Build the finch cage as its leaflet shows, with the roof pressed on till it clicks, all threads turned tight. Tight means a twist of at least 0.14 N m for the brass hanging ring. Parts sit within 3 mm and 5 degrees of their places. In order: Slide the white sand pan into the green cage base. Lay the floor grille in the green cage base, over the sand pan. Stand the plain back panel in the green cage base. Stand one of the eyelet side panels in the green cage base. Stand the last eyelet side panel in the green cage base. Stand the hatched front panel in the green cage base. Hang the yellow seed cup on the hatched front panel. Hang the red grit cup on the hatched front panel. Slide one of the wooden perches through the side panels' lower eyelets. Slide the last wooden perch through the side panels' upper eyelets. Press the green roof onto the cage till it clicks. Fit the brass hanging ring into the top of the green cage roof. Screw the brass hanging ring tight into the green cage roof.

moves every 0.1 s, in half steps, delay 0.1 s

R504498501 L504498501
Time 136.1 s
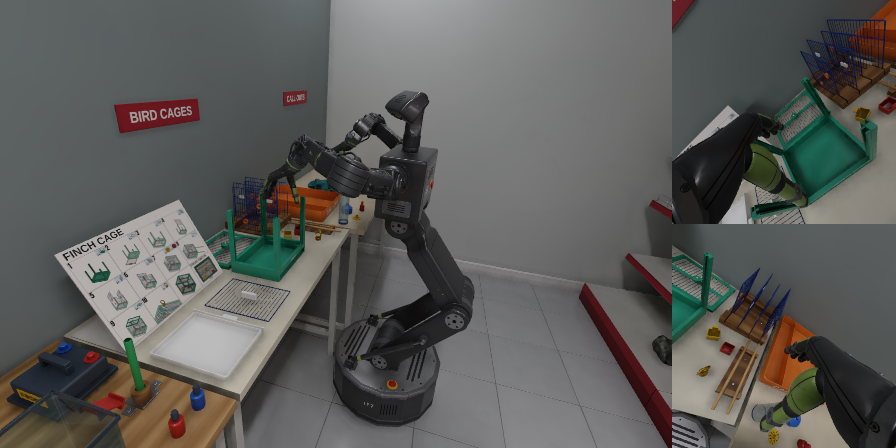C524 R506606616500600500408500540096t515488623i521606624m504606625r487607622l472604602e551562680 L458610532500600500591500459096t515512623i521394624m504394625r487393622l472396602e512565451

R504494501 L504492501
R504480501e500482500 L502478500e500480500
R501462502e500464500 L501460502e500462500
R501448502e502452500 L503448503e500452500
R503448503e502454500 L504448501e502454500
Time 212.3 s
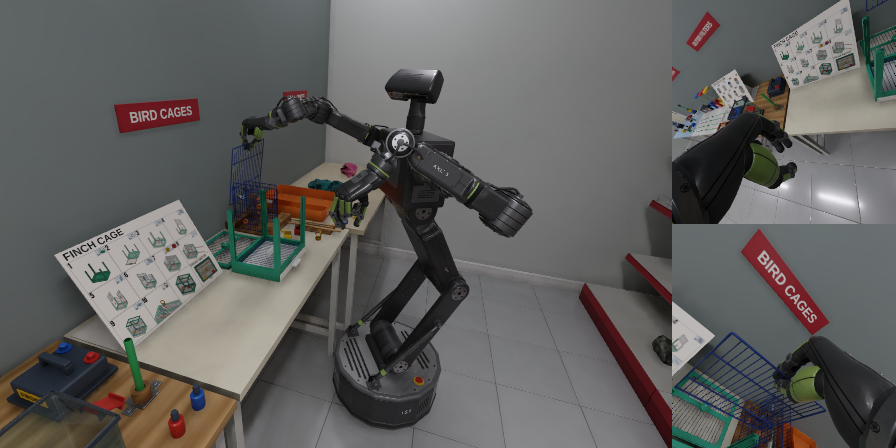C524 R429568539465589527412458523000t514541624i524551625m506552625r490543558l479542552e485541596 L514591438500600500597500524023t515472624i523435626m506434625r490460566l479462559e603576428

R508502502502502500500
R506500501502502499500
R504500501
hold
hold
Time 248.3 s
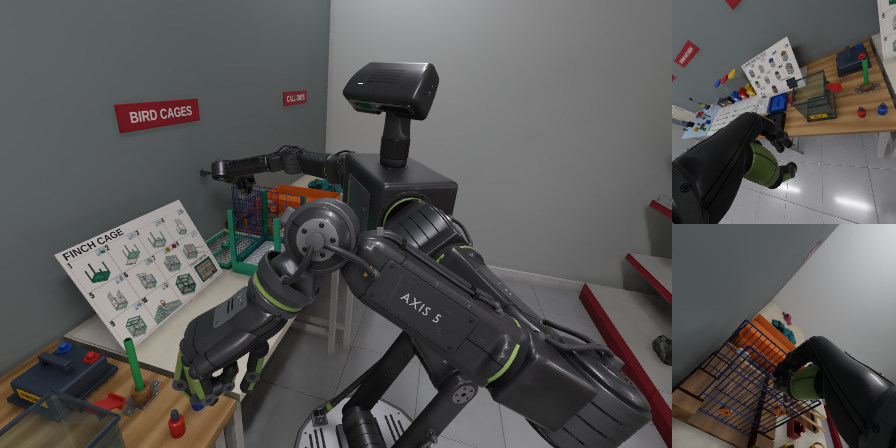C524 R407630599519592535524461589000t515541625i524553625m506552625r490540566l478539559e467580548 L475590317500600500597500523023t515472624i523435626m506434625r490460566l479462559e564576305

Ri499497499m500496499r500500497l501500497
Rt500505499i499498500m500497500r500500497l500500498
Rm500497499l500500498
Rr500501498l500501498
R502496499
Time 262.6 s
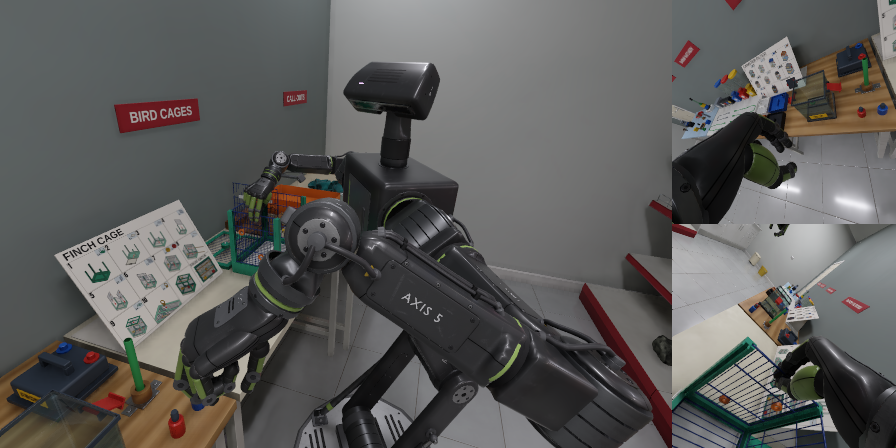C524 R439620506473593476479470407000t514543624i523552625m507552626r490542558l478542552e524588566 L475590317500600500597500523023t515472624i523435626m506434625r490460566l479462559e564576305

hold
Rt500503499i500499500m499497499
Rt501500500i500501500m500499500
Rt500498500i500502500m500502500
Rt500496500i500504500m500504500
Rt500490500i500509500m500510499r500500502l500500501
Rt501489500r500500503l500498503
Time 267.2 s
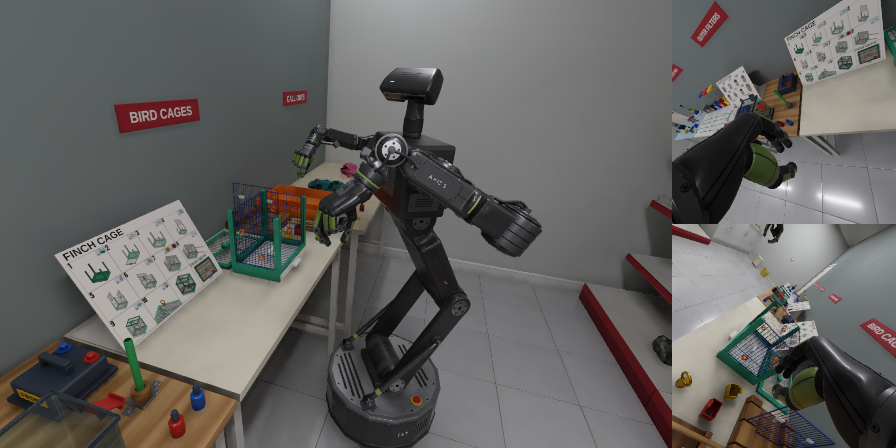C524 R471608610473593476479470407016t515531624i523562626m507562625r490540566l478539560e554588672 L507590420500600500597500523023t515472624i523435626m506434625r490460566l479462559e596576411

B479465500
B483472500
B487478500
B491485500
B495493500
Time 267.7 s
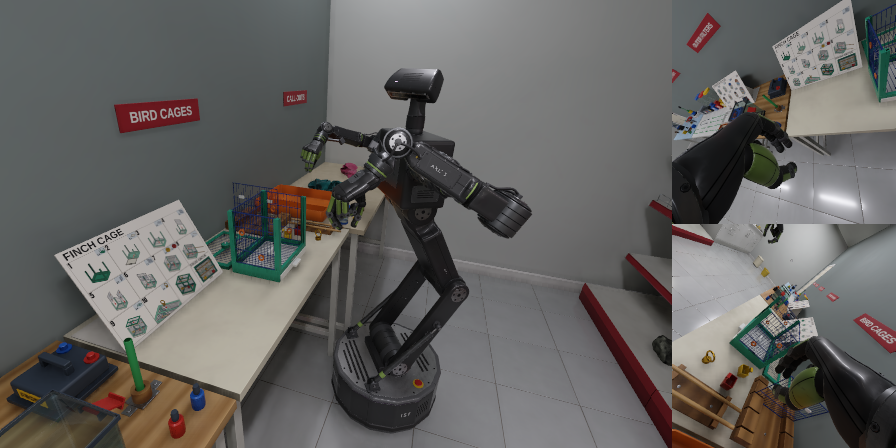C524 R476608628473593476479470407016t515531624i523562626m507562625r490540566l478539560e559588688 L513590438500600500597500523023t515472624i523435626m506434625r490460566l479462559e601576427

hold
hold
hold
hold
hold
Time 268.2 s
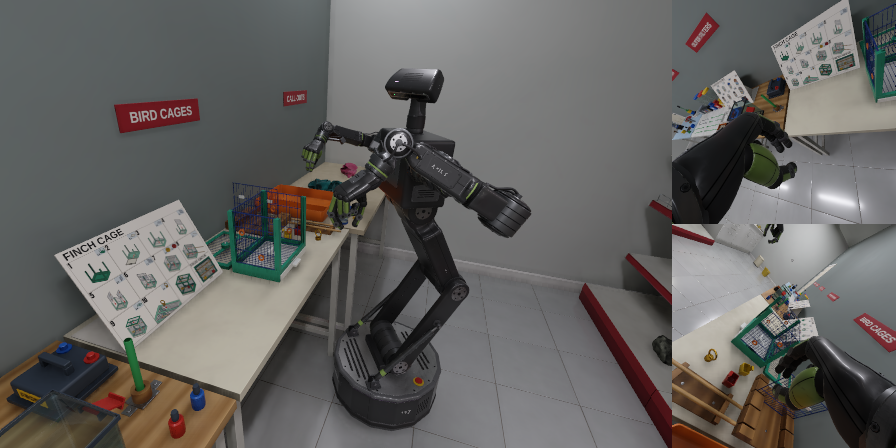C524 R476607628473593476479470407016t515531624i523562626m507562625r490540566l478539560e559588688 L513591438500600500597500523023t515472624i523435626m506434625r490460566l479462559e602576427

hold
hold
hold
R497500497
R475504494498500500500
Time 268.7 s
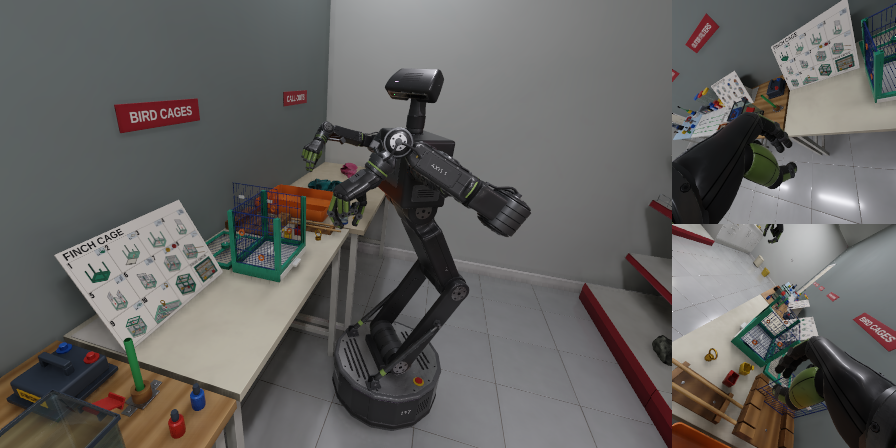C524 R476608628473593476479470407016t515531624i523562626m507562625r490540566l478539560e559588688 L513590439500600500597500523023t515472624i523435626m506434625r490460566l479462559e602576427

R449508488496500499500
R418514481495500497500
R394518477493500496500
R384520477492500498500
R380522476492500498500
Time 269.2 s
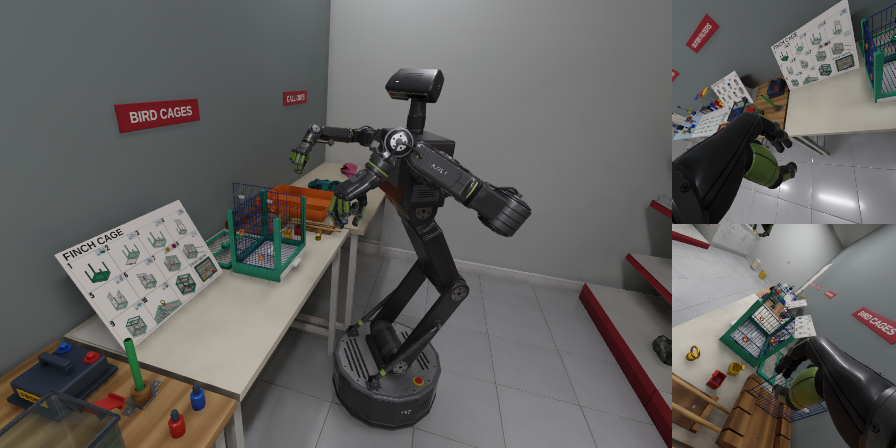C524 R457611624476593471478466408016t515531624i523562626m507562625r490540566l478539560e537575687 L513590439500600500597500523023t515472624i523435626m506434625r490460566l479462559e602576427

R379520474492500498500e377452457
R381520472492500498500e381486445
R389520472492500498500e391514440
R399518474492500498500e406528437
R424514482494500499500e431532445 Le498504501
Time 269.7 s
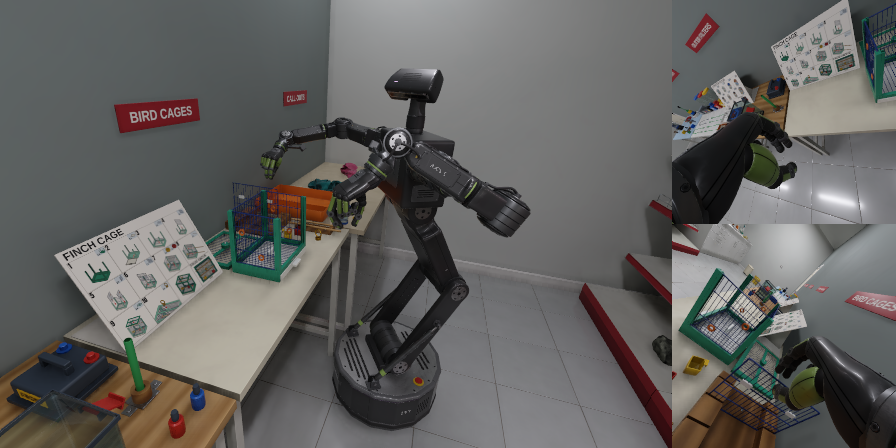C524 R425616616479591465478460411016t515531624i523562626m507562625r490540566l478539560e507571672 L512590439500600500597500523023t515472624i523435626m506434625r490460566l479462559e602576427

R451508489496502499500e458526461
R478500497498502501500e482514481
R496500499
hold
R502498500
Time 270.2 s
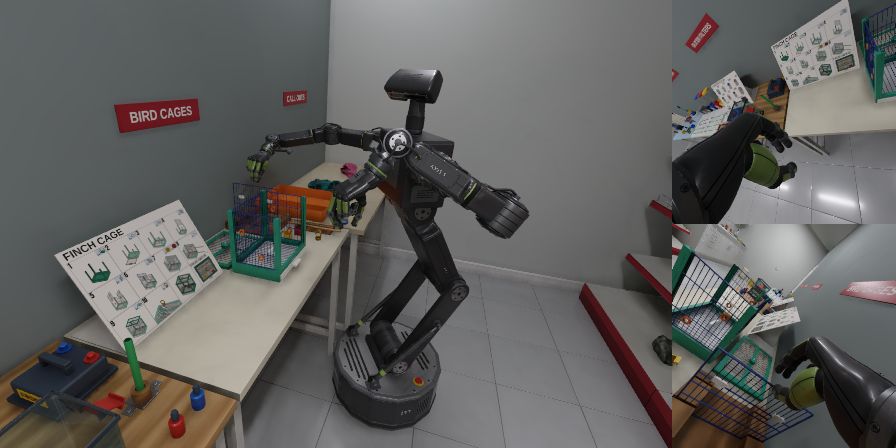C524 R416618614479590462477458412016t515531624i523562626m507562625r490540566l478539560e501575667 L512590439500600500597500523023t515472624i523435626m506434625r490460566l479462559e601577427

hold
hold
R499520494
R501540488498500501500e496530493
R502550490e497540493
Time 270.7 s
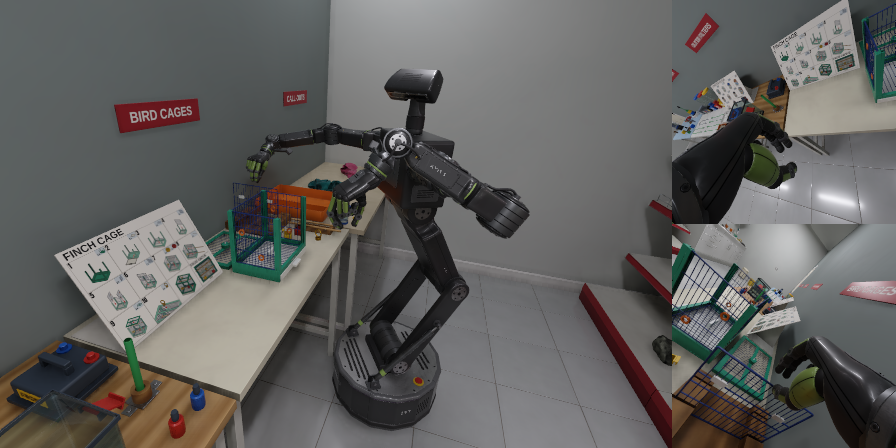C524 R416621613479590462477458412016t515531624i523562626m507562625r490540566l478539560e500578666 L512590439500600500597500523023t515472624i523435626m506434625r490460566l479462559e601577427

R502544499e499534494
R502524500
R502506500
hold
hold
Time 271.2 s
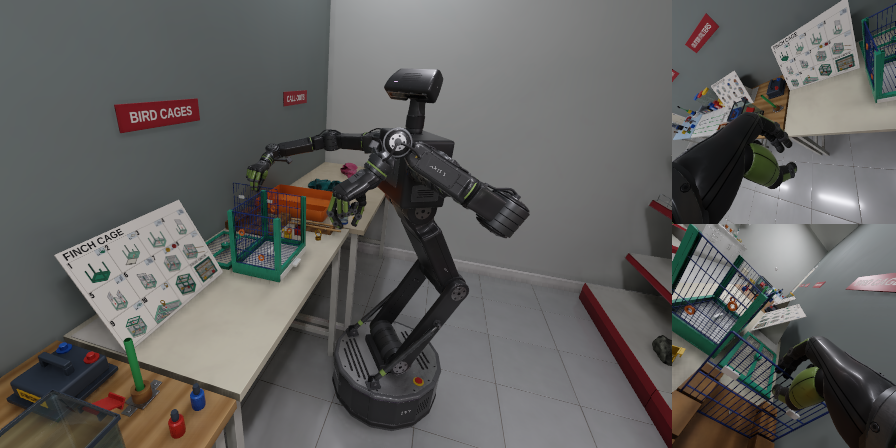C524 R415629612479590461477457413016t515531624i523562626m507562625r490540566l478539560e500582665 L512590439500600500597500523023t515472624i523435626m506434625r490460566l479462559e601577427

Rt500505500i500495500m500495500
hold
Rt500505500i500494500m500495500
Rt500505500i500494500m500495500
Rt500505500i500494500m500495500
Rt500505500i500495500m500495500
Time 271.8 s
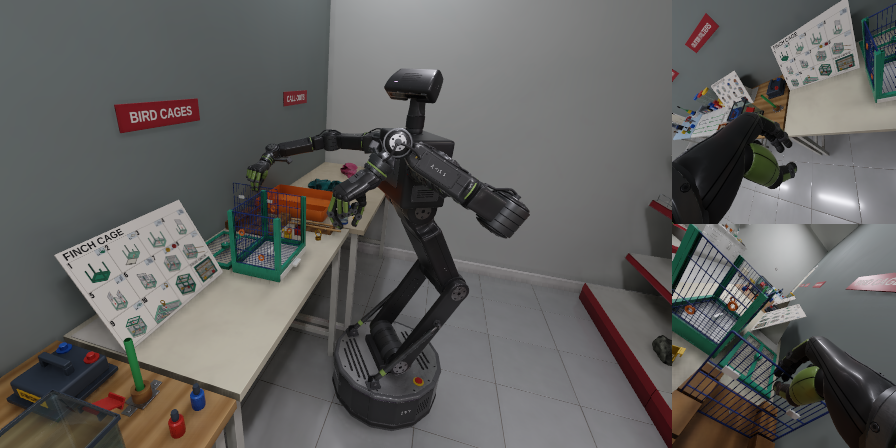C524 R415629612479590461477457413002t515538624i524554626m507555626r490540566l478539560e500582665 L512590439500600500597500523023t515472624i523435626m506434625r490460566l479462559e601577427

Rt500501499i500498499m500499499
Rt501505498i499496498m499499499r500500499l501500499
Rt501508497i498494497m499498498r500500497l501500497
hold
Rr500500497l501500497
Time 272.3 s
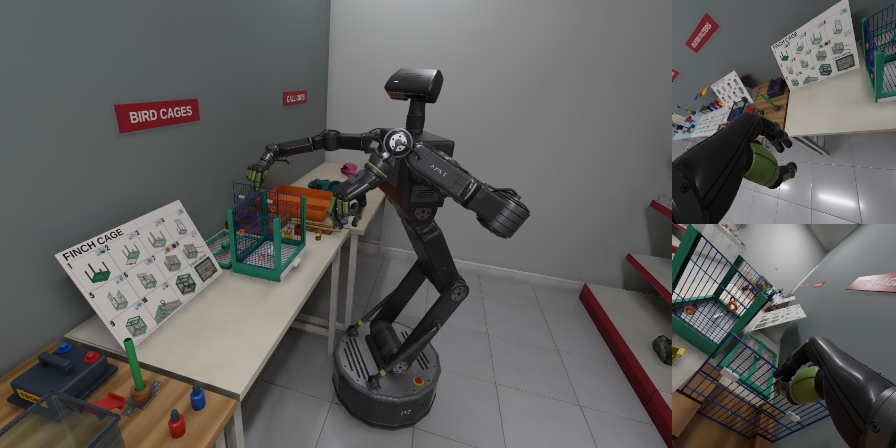C524 R415629612479590461477457413000t515538625i524552626m506551624r490540564l479539558e500582665 L512591438500600500597500523023t515472624i523435626m506434625r490460566l479462559e601577427

Rr500500497l500500497
R503496505
R503494505r500500497l500500498
R503488505498498501500e502506500
R503480507r500501498l500501498e502508500
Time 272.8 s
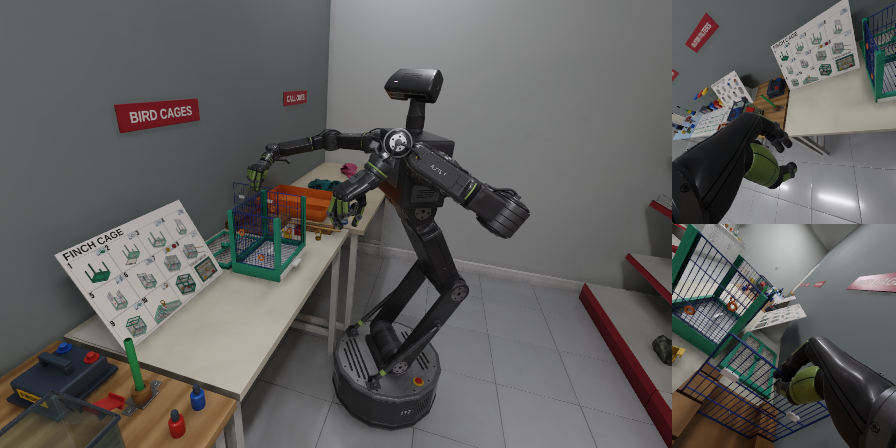C524 R415629612479590462477457412000t514538625i523552626m506550624r491540560l479539554e500582666 L512591438500600500597500523023t515472624i523435626m506434625r490460566l479462559e601577427

R503470507e504506501
R504458507e505494505
R503444505r499501499l500501499e503488505
R503428505e503482505
R503410503i500499499r499501499e501470504
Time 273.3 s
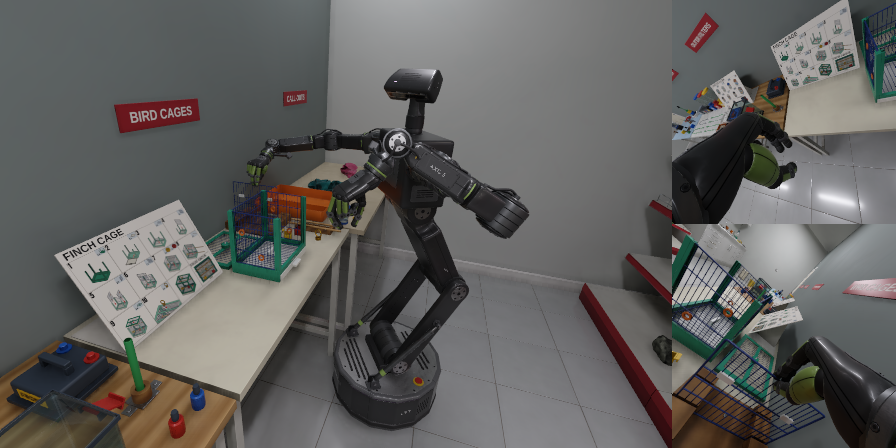C524 R415619613479589461478456413000t515537625i523550625m506551624r490541558l478541552e502581667 L512590439500600500597500523023t515472624i523435626m506434625r490460566l479462559e602576427

R504408501t501508498i501500500r500501500e500468502
R502402499t501509497e496466499
R503398497500502500500t502510497m500496498r500501500e498466500
R506398493500504500500e500466498
R509398488500506502500i500500499e502464500
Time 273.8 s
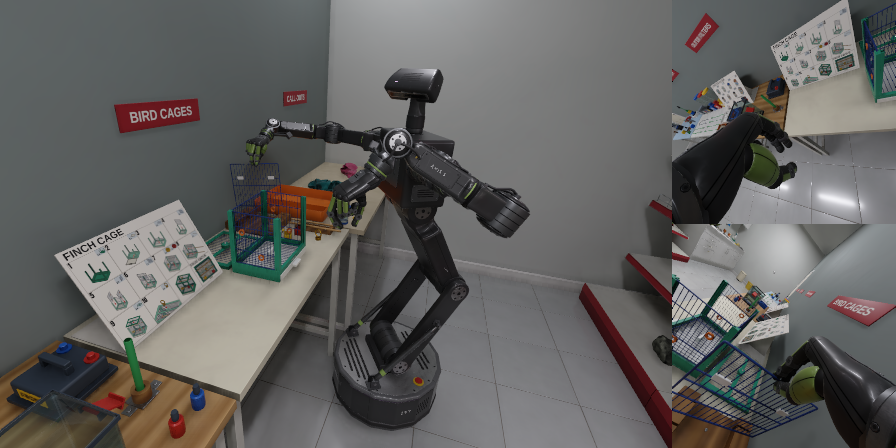C524 R416594613478589461477457413000t515537625i524550625m506552624r490542558l478541552e502572668 L512591439500600500597500523023t515472624i523435626m506434625r490460566l479462559e601577427

R515406479500512502500e508466508 Le502494499
R523416472500516500500e514472511
R530424462498522501500e519474517
R534444452500526500500e525476518
R538452441500530500500
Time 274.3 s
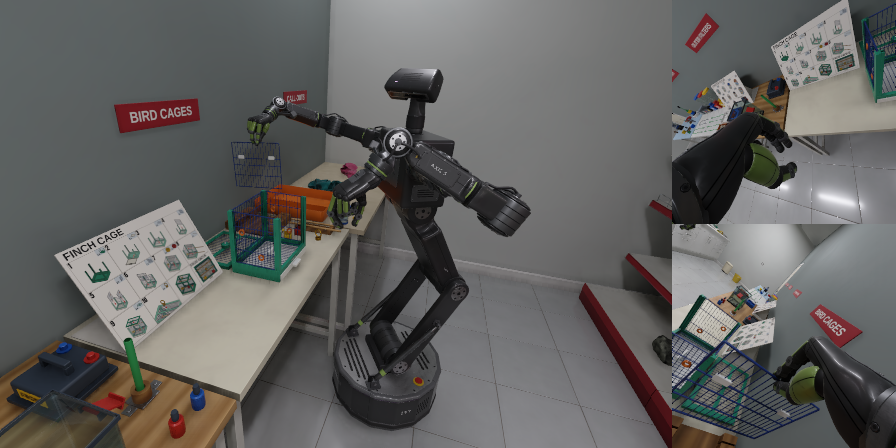C524 R421573605472589465465456417000t515537625i524549625m506552624r490542558l478541552e506564671 L512590439500600500597500523023t515472624i523435626m506434625r490460566l479462559e602576427

R544460434500534502500
R547468429500536502500
R550476426500538500500
R551482424500538500500
R551484424500538500500
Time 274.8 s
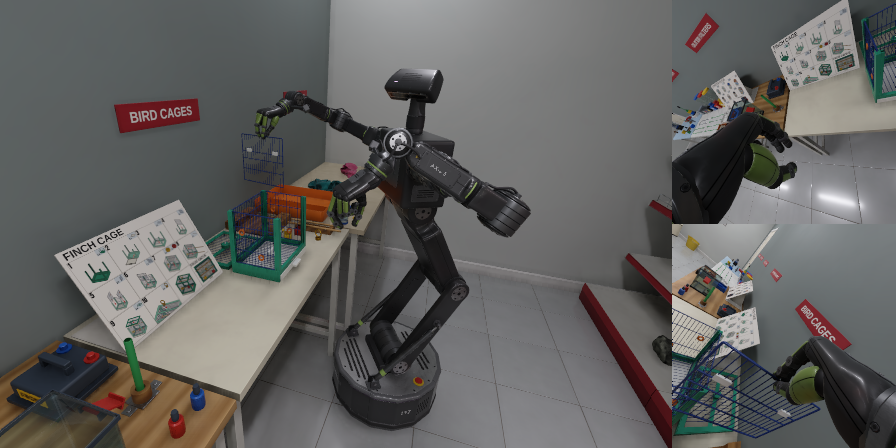C524 R433565587463590476441457432000t515537625i524549625m506552624r490542558l478541552e508557672 L512590439500600500597500523023t515472624i523435626m506434625r490460566l479462559e602576427

R551486424498538500500
R548486425498540501500e460448443
R548486425500540502500e455438428
R551486424500538502500e454434409
R551490424500538500500e457434393
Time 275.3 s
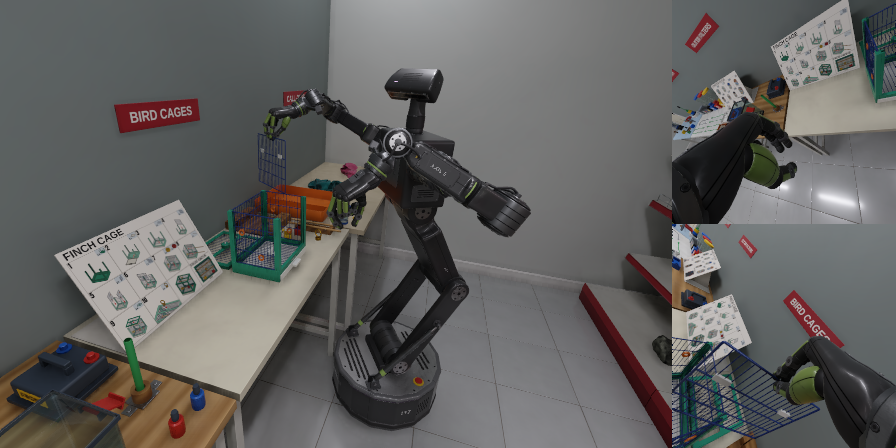C524 R446562567456589491421457456000t515537625i524549625m506552624r490542558l478541552e497543655 L512590438500600500597500523023t515472624i523435626m506434625r490460566l479462559e602576427

R551492424500538500500e465432379
R551492424500540500500i500501500m500496498e478426367
R548492425498540500500e491432362
R548496427500538498500e506442362
R547500431500536498500e526444364
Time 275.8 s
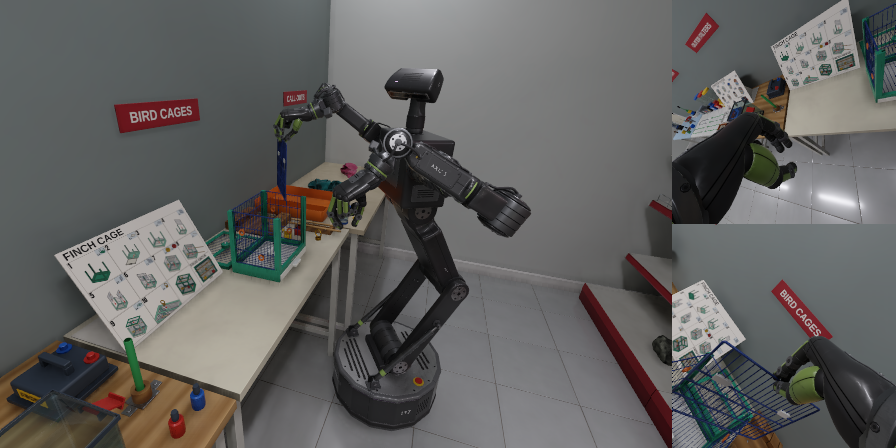C524 R458561547456589507411457487000t515537625i523549625m506551624r490542558l478541552e493525620 L512591438500600500597500523023t515472624i523435626m506434625r490460566l479462559e602576427

R544502436500534500500e542444374
R540504442500530500500e552452385
R534506452500526500500e548468400
R527506463500522500500e533488419
R519506474500516500500e512506441
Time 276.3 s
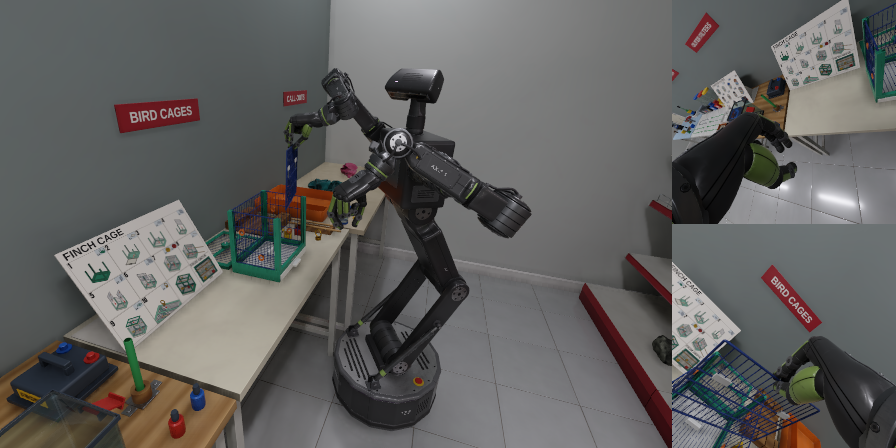C524 R469563531460589520410457513000t515537625i523549625m507551624r490542558l478541552e504515593 L513591438500600500597500523023t515472624i523435626m506434625r490460566l479462559e602576427

R512506482500512500500e500516457
R508504492500508498500e494518472
R507500497e492516484
hold
hold
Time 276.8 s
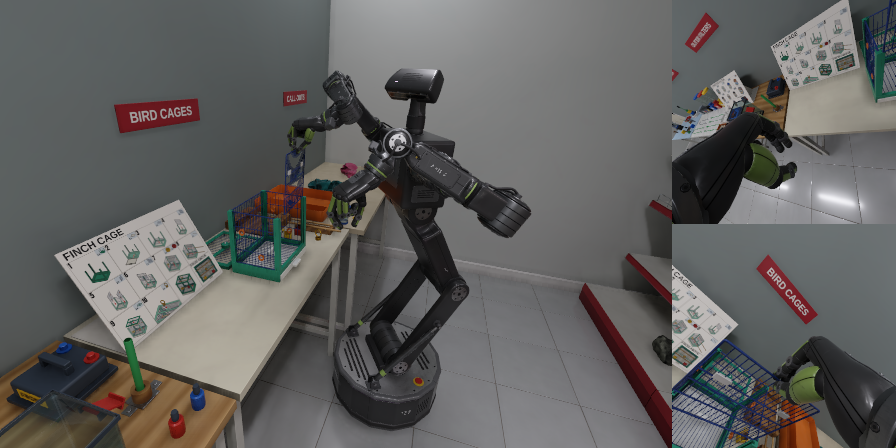C524 R471565527463590524411458520000t515537625i523549625m507551624r490542558l478541552e503518587 L512591438500600500597500523023t515472624i523435626m506434625r490460566l479462559e602576427

R501498502
R501498502
hold
hold
hold
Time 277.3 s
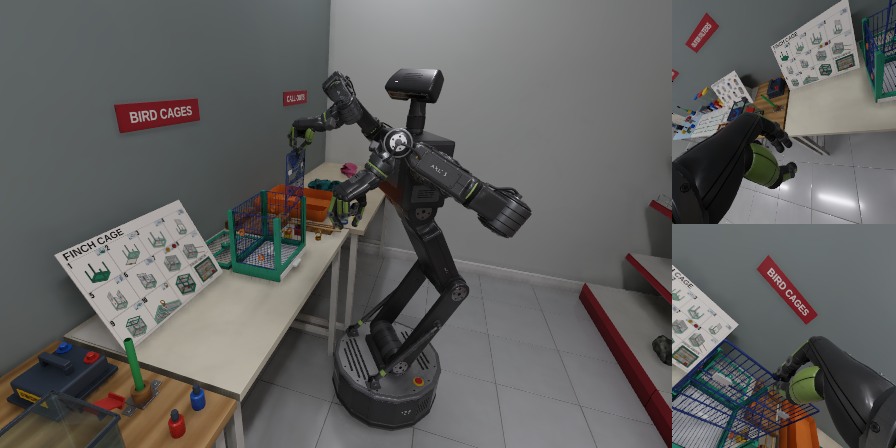C524 R471565527463590523411458520000t515537625i523550625m507551624r490542558l478541552e503519587 L512591438500600500597500523023t515472624i523435626m506434625r490460566l479462559e602576427

hold
R503496507
Rt503510497i500501500
hold
R503498503
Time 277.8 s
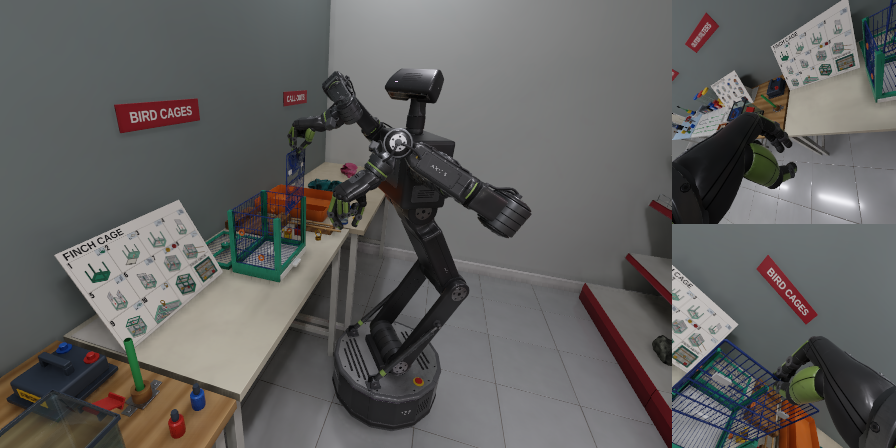C524 R471565527463590523411458520000t516537625i523550625m507551624r490542558l478541552e503518587 L512591438500600500597500523023t515472624i523435626m506434625r490460566l479462559e602576427

R503498503500502500500
hold
hold
R499498504
R499498504500502500500
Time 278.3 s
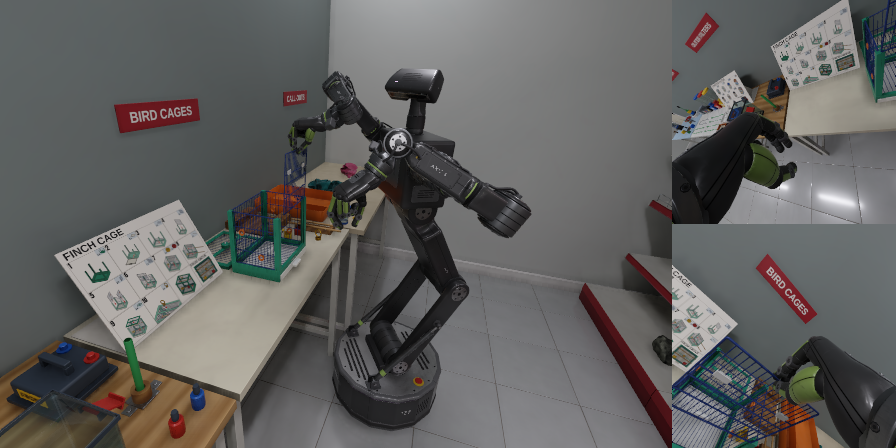C524 R471565527463590524412458520000t516537625i523550625m506551624r490542558l478541552e503519587 L512591438500600500597500523023t515472624i523435626m506434625r490460566l479462559e602576427

R497498503502504500500
R495498503502506499500
R493498503504508499500
R493498503504508499500t501510497
R493498503504508499500e493514484
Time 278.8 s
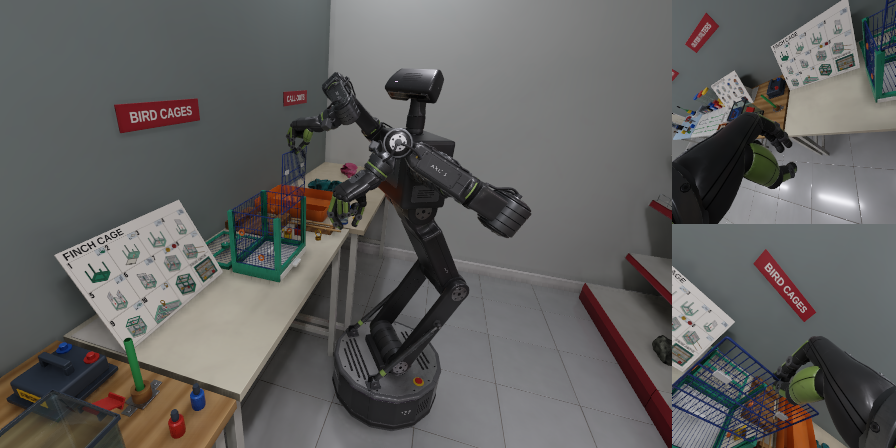C524 R470565528465589528412458524000t516537625i523550625m506551624r490542558l478541552e503520584 L512591438500600500597500523023t515472624i523435626m506434625r490460566l479462559e602576427

R493498504504508499500
R493500504504506499500
R493498504502506499500
R497498503502504499500
R499498504502502500500
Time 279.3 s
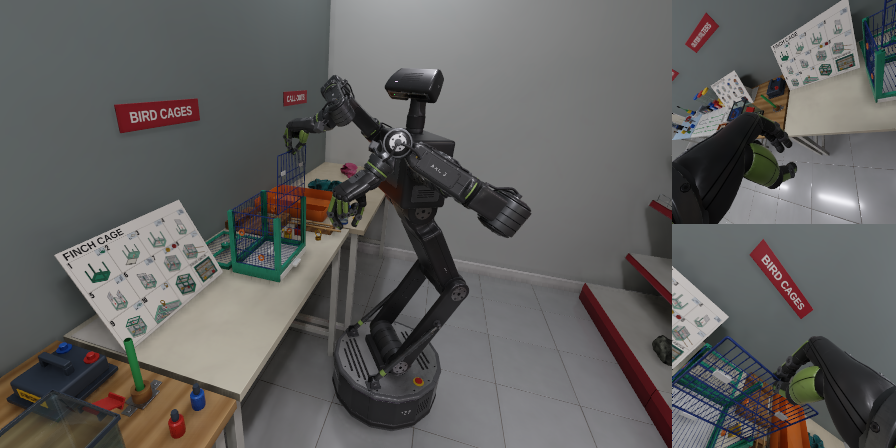C524 R467565528468589533413459528000t516537625i523550625m506551624r490542558l478541552e502522581 L512591438500600500597500523023t515472624i523435626m506434625r490460566l479462559e602576427

R500498502502502500500
hold
hold
R503496505
hold
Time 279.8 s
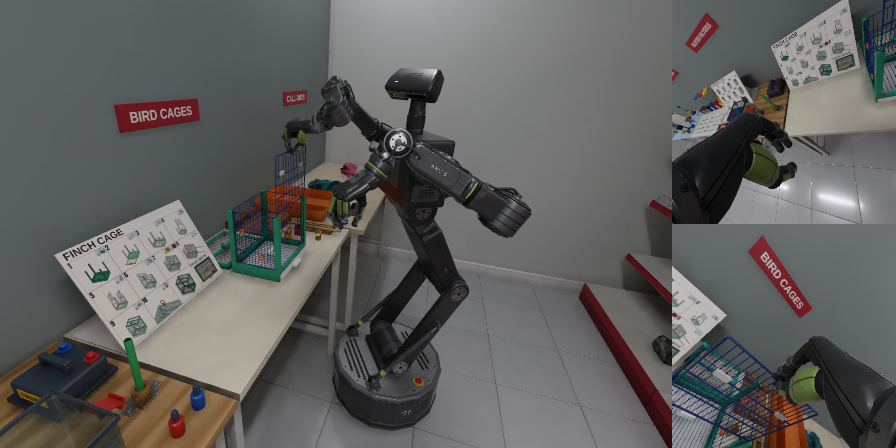C524 R467566528469588535414458528000t516537625i523550625m506551624r490542558l478541552e502522581 L512591438500600500597500523023t515472624i523435626m506434625r490460566l479462559e602576427

hold
hold
hold
hold
hold
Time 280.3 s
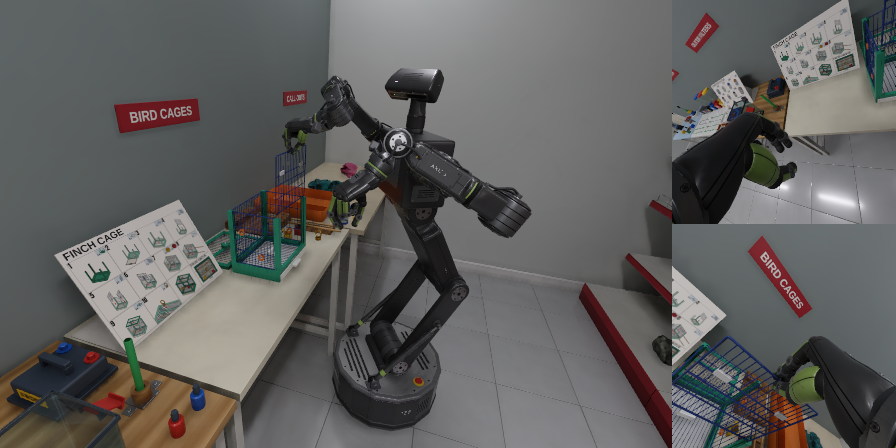C524 R467566528469589534413458528000t516537625i523550625m506551624r490542558l478541552e502522581 L512591438500600500597500523023t515472624i523435626m506434625r490460566l479462559e602576427

hold
hold
hold
hold
Rt500510497
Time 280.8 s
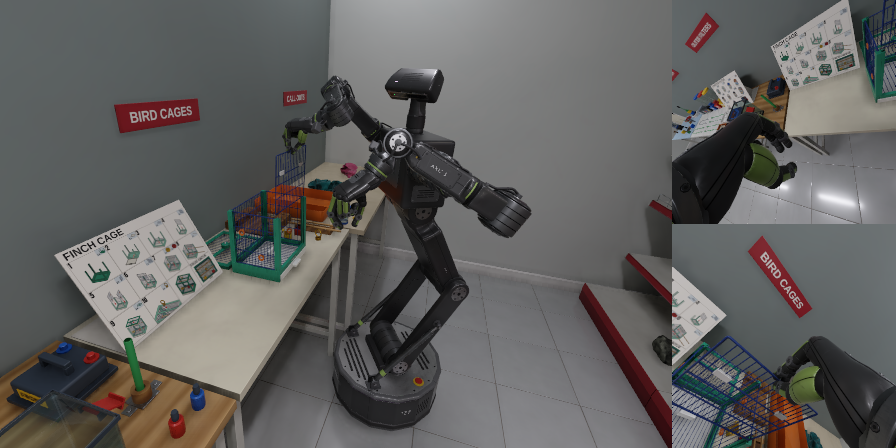C524 R467566528469589534413458528000t516537625i523550625m506551624r490542558l478541552e502522581 L512591438500600500597500523023t515472624i523435626m506434625r490460566l479462559e602576427

hold
hold
hold
hold
hold
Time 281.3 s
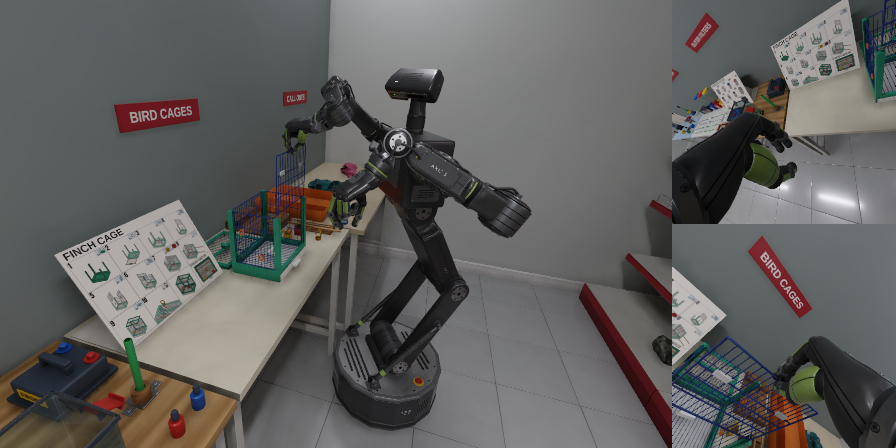C524 R467566528469589534413458528000t515537625i523550625m506551624r490542558l478541552e502522581 L512591438500600500597500523023t515472624i523435626m506434625r490460566l479462559e602576427

hold
hold
R503496503500498500500
hold
R506496501500498500500
